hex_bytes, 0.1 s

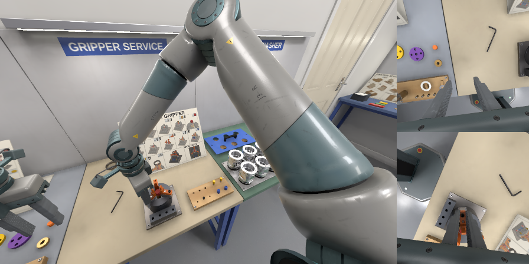R -193 482 266, 0 100 0, -67 0 74, 16. L -433 427 160, 0 100 0, 91 0 41, 54. Base. Camera 589, 0 56 83, 100 0 0

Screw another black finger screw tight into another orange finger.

7F27FE8097F77F9546D0A800800800800800800939800800800
